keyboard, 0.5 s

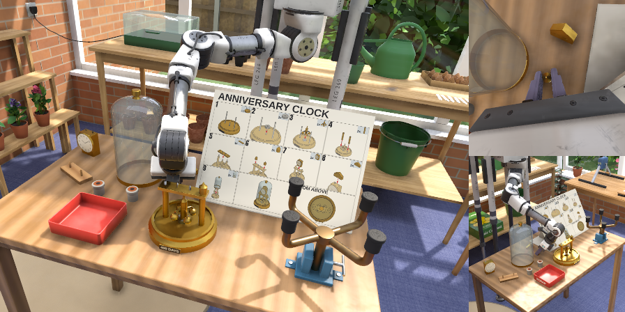R -122 549 792, -7 82 57, 99 1 11, 18. Base. Camera 567, 4 50 87, 100 -9 0

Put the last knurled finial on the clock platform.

> a4 r54 s31 q14 x17
